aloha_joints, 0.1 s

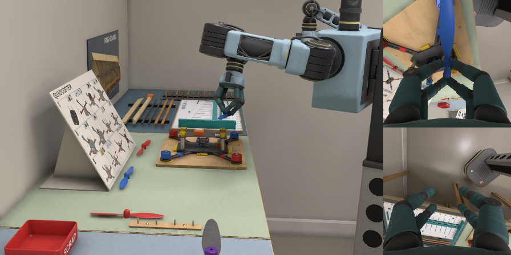R joints 116 98 -89 120 -79 115 70, 326 -424 254, 0 0 -100, -70 71 0, 42, tips 19 -29 131, 19 29 131, -19 29 131, -19 -29 131. L joints 101 24 -101 105 -84 102 -95, 404 106 139, -3 36 -93, -100 -8 0, 9, tips 19 12 130, 19 -13 130, -19 -5 128, -19 5 128. Torso joints 719. Base. Camera -367 1554 509, 51 -82 -26, -84 -54 2
[1.758, 0.413, -1.768, 1.835, -1.468, 1.772, -1.664, 0.08, 0.019, 0.012, 0.130, 0.019, -0.013, 0.130, -0.019, -0.005, 0.128, -0.019, 0.005, 0.128, 2.031, 1.706, -1.559, 2.097, -1.383, 2.001, 1.224, 0.38, 0.019, -0.029, 0.131, 0.019, 0.029, 0.131, -0.019, 0.029, 0.131, -0.019, -0.029, 0.131, 0.719, 0.000, 0.000, 0.000]

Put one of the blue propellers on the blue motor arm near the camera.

[1.726, 0.198, -1.781, 1.677, -1.534, 1.719, -1.834, 0.00, 0.019, -0.004, 0.122, 0.019, 0.013, 0.116, -0.019, 0.015, 0.116, -0.019, -0.015, 0.116, 2.030, 1.706, -1.561, 2.099, -1.382, 1.998, 1.225, 0.38, 0.019, -0.030, 0.131, 0.019, 0.029, 0.131, -0.019, 0.029, 0.131, -0.019, -0.029, 0.131, 0.719, 0.000, 0.000, 0.000]
